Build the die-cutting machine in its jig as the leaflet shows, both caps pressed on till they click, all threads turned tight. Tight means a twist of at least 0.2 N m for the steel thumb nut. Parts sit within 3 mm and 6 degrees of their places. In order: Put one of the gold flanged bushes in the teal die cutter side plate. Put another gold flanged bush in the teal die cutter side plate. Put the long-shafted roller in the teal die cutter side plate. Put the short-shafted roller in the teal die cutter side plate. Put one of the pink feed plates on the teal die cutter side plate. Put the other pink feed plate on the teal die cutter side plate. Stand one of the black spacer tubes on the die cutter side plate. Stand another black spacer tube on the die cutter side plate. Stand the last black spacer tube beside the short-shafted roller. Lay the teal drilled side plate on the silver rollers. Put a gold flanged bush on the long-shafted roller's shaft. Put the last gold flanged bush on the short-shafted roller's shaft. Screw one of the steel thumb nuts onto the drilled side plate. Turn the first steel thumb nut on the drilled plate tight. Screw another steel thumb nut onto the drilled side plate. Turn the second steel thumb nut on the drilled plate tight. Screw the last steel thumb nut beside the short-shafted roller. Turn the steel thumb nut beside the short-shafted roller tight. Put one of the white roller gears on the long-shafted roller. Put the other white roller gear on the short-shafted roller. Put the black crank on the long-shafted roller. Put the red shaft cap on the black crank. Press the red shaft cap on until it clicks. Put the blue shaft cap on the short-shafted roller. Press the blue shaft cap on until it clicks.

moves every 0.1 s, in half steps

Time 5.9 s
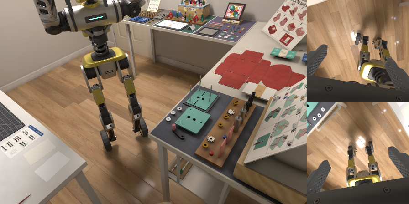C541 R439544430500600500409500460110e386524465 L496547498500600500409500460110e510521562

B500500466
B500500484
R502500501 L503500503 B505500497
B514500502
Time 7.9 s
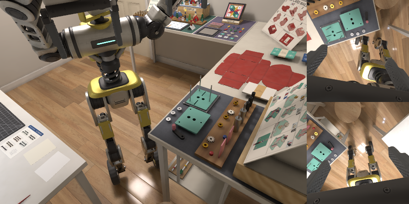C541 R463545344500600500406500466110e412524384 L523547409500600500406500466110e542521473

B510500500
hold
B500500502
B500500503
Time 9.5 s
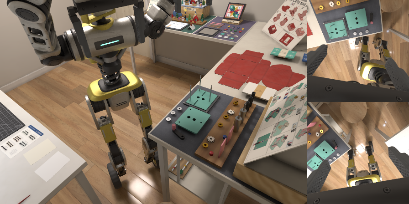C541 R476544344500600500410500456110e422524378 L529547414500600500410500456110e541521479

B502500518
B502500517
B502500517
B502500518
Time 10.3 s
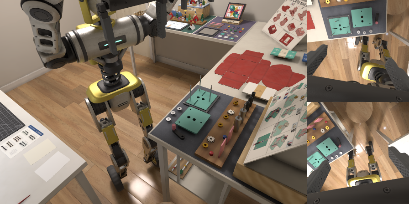C541 R489544347500600500415500447110e431524375 L534547423500600500415500447110e539521489

B502500515
B502500515
B502500514
B501500512
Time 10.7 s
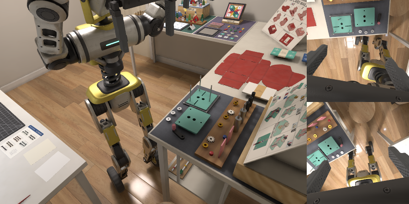C541 R494544349500600500418500443110e435524374 L536547427500600500418500443110e538521492

B501500511
B501500510
B501500509
B501500507
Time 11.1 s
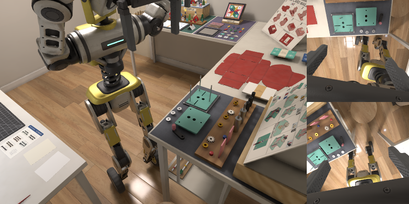C541 R497544350500600500419500441110e438524373 L537547429500600500419500441110e537521495

B501500505
B500500504
hold
hold
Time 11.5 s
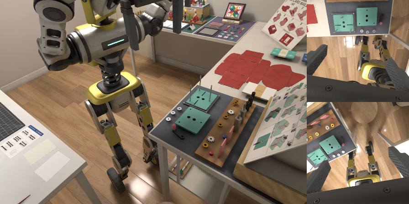C541 R498544351500600500420500440110e439524373 L537547430500600500420500440110e537521496

hold
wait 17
L502500501500498500500
L507500504500492500500
L513500509498486499500
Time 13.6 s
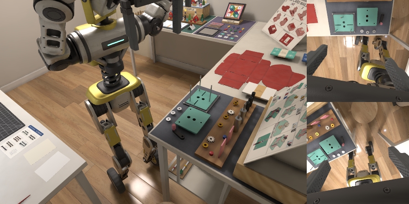C541 R498544351500600500420500440110e439524373 L538547430500600500422500438110e537521496

L520498513496478499500
L526498518496470499500
L531500523494464500500e493506529
L537502529493458498500e491508534
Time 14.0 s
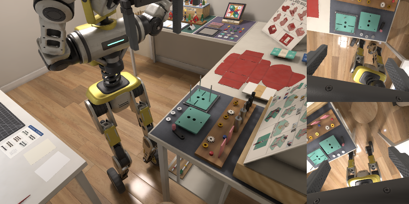C541 R498544351500600500420500440110e439524373 L543547434501600496436498423110e536523501

L542504534492452500500e494514537
L548506539492446502500e496518538
L551508544490440503500e497520542
L552512548488434503500e496526545
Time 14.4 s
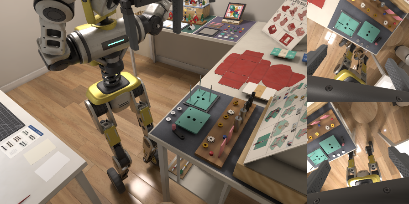C541 R498544351500600500420500440110e439524373 L553548442502600491472492404110e535526510

L554520554489432505500e496530547
L555526556490428509500e498534544
L555532556489426513500e499538544
L555540556490424515500e501544543
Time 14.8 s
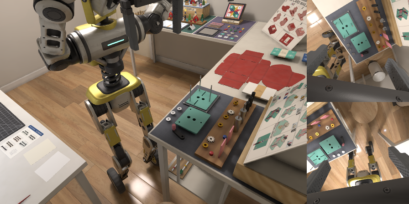C541 R498544351500600500420500440110e439524373 L564552453503599484519484403110e535534520

L552548554490422517500e503548541
L549556551491422519500
L545562544491424521500
L541570536494424524500e507556527
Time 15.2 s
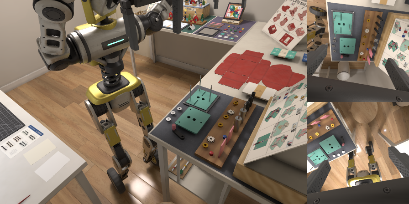C541 R498544351500600500420500440110e438523373 L576565465500597476576485437110e536545528

L537576529497426526500e515560519
L532580518497428528500e518558512
L527582507500430529500e519558507
L522584498504432528500e521556501
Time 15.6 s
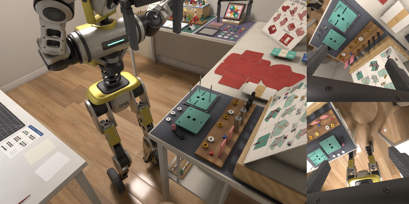C541 R498544351500600500420500440110e439524373 L583580469494596472598500480110e539558531

L519582486507436527500e523554494
L515578479509440526500e527550486
L511574472511444524500e526542482
L507570465512446520500e526538481
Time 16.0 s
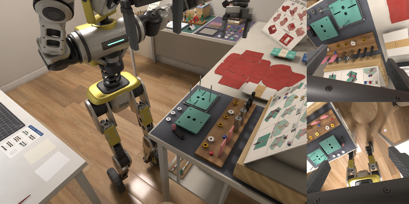C541 R498544351500600500420500440110e439524373 L587599465487595473593522531110e545569528

L504564462513450517500e529536476
L503556460515452517500e528526472
L502550460518454512500e527518470
L502544460517456508500
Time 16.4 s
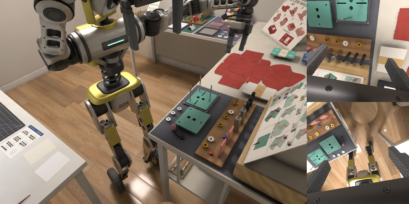C541 R498544351500600500420500440110e439524373 L587612456485597479572526564110e551575522

L502538462516460506500
L503532464518462504500
L503526466516464500500e521506469
Re498498499 L502522470515466496500e515490473
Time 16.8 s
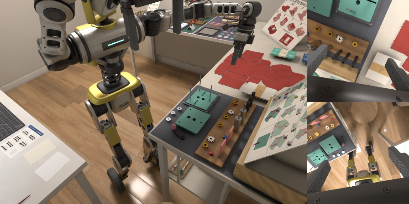C541 R498544351500600500420500440110e438523373 L588619448487598487550518585110e556577515

L504516476513468494500e512486476
L506512476514466492500e513486472
L508510477514468492500e513486472
L506508484511476493500e507490479
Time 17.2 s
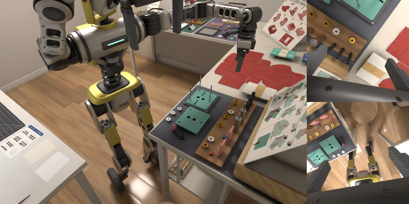C541 R498544351500600500420500440110e438523373 L589622443494600494530507595110e558575510

L506506490507480494500e506490484
L506502492507482494500e505492488
L506502492505486495500e505490486
L505502495503490497500
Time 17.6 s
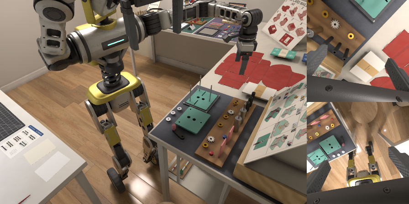C541 R498544351500600500420500440110e439524373 L590623441499600499518501598110e559573507

L503500497501494498500
L500500500501498498500
hold
L500500500
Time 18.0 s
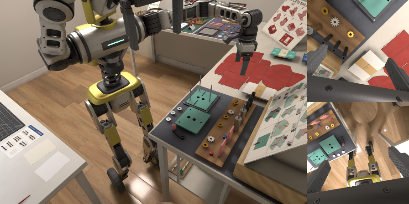C541 R498544351500600500420500440110e439524373 L590623441500600500515500599110e560572506

hold
hold
B500500503
B500500516
B500500533
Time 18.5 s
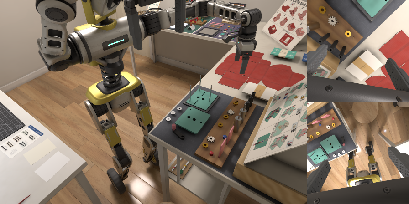C541 R501544352500600500422500438110e440524373 L591623445500600500512500599110e559572508

R503500503 L501500504500498500500 B500500545
B500500544
B500500531
hold
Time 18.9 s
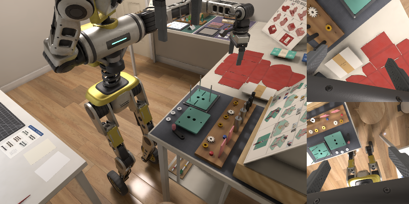C541 R512544361500600500429500429110e450524374 L591623463500600500500500600110e551572522

R496500495 L499500496
hold
hold
hold
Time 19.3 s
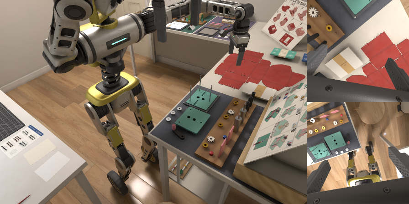C541 R512544360500600500429500430110e450524374 L591623462500600500500500600110e551572522

R489486497500504500500e495486518 L501482496500508500460
R475476492500508500500e486472531 L501466489500520500460
R464494491500510500500e452464507 L500484484500532500460
R458528489500512500500e426468472 L501516479500540500470
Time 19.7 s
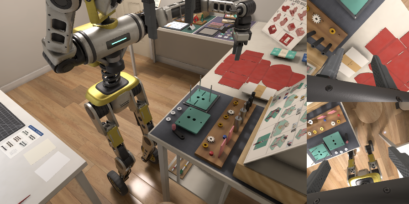C541 R506543358500600500425500434110e445519377 L591620460500600500518500598042e552571521

R453546486500514500500e417480454 L501532473500546500500
R443556482500518500500e414496443 L504540468500556500500
R433568483500522500500e406506438 L505552464500568500500
R426578481500522500500e406516438 L503558460500576500500
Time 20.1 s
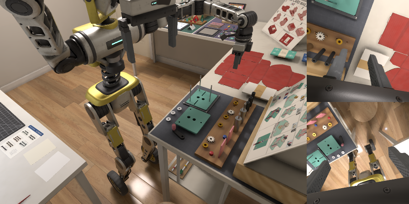C541 R493557355500600500416500446110e426517365 L592630452500600500559500581040e555572515

R426580481500522500500e412530437 L503558458499578498500
R424578481500522500500e417540440 L503558458499578498500
R424580481501524502500e421546447 L503560458500578500500
R424580481501524502500e425550454 L503560458500578500500
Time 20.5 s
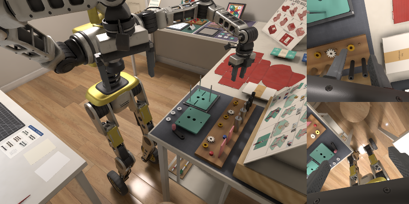C541 R477574350500600499408500461110e407525353 L592643443500600500594500534040e558574507

R426580481501522502500e426558458 L503560458498578501500
R426578481500522500500e426562464 L502564462498574501500
R424578479500524500500e425570469 L503572464500568500500
R424578479501524502500 L501566475499548498500
